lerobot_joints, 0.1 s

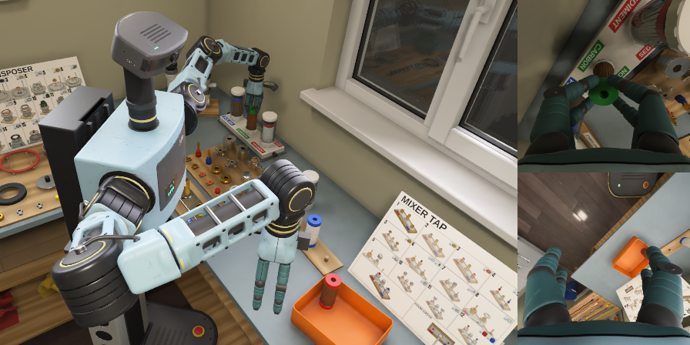R joints 147 59 -123 110 -59 98 135, 401 -264 402, 0 0 -100, 0 100 0, 112, tips 19 -66 131, 19 66 131, -19 66 131, -19 -66 131. L joints 45 102 -82 52 121 -68 30, 193 763 142, -1 0 -100, -8 -100 0, 9, tips 19 12 128, 19 -14 129, -19 -20 130, -19 21 131. Torso joints 719. Base. Camera 412 -782 1061, -9 77 -63, 98 17 8
{"right_j1.pos": 147.0, "right_j2.pos": 59.4, "right_j3.pos": -122.9, "right_j4.pos": 110.0, "right_j5.pos": -59.0, "right_j6.pos": 98.4, "right_j7.pos": 134.8, "right_grip.pos": 100, "right_thumb_x.pos": 18.6, "right_thumb_y.pos": -65.8, "right_thumb_z.pos": 131.2, "right_index_x.pos": 18.6, "right_index_y.pos": 65.7, "right_index_z.pos": 131.2, "right_middle_x.pos": -18.6, "right_middle_y.pos": 65.7, "right_middle_z.pos": 131.2, "right_ring_x.pos": -18.6, "right_ring_y.pos": -65.7, "right_ring_z.pos": 131.2, "left_j1.pos": 45.1, "left_j2.pos": 102.3, "left_j3.pos": -82.0, "left_j4.pos": 52.1, "left_j5.pos": 120.6, "left_j6.pos": -68.5, "left_j7.pos": 30.2, "left_grip.pos": 8, "left_thumb_x.pos": 19.5, "left_thumb_y.pos": 12.0, "left_thumb_z.pos": 128.1, "left_index_x.pos": 18.6, "left_index_y.pos": -13.5, "left_index_z.pos": 129.0, "left_middle_x.pos": -18.6, "left_middle_y.pos": -20.3, "left_middle_z.pos": 130.3, "left_ring_x.pos": -18.6, "left_ring_y.pos": 20.5, "left_ring_z.pos": 130.9, "t1.pos": 719.4, "forward.pos": 0.0, "left.pos": 0.0, "turn_left.pos": 0.0}

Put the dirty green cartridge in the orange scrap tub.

{"right_j1.pos": 147.1, "right_j2.pos": 60.0, "right_j3.pos": -123.0, "right_j4.pos": 110.1, "right_j5.pos": -59.3, "right_j6.pos": 98.5, "right_j7.pos": 134.4, "right_grip.pos": 100, "right_thumb_x.pos": 18.6, "right_thumb_y.pos": -65.8, "right_thumb_z.pos": 131.2, "right_index_x.pos": 18.6, "right_index_y.pos": 65.7, "right_index_z.pos": 131.2, "right_middle_x.pos": -18.6, "right_middle_y.pos": 65.7, "right_middle_z.pos": 131.2, "right_ring_x.pos": -18.6, "right_ring_y.pos": -65.7, "right_ring_z.pos": 131.2, "left_j1.pos": 45.4, "left_j2.pos": 105.9, "left_j3.pos": -78.3, "left_j4.pos": 55.2, "left_j5.pos": 118.4, "left_j6.pos": -71.3, "left_j7.pos": 31.6, "left_grip.pos": 0, "left_thumb_x.pos": 18.4, "left_thumb_y.pos": -2.2, "left_thumb_z.pos": 121.4, "left_index_x.pos": 18.6, "left_index_y.pos": 12.2, "left_index_z.pos": 113.8, "left_middle_x.pos": -18.6, "left_middle_y.pos": 12.1, "left_middle_z.pos": 114.3, "left_ring_x.pos": -18.6, "left_ring_y.pos": -13.0, "left_ring_z.pos": 113.2, "t1.pos": 719.9, "forward.pos": 0.0, "left.pos": 0.0, "turn_left.pos": 0.0}
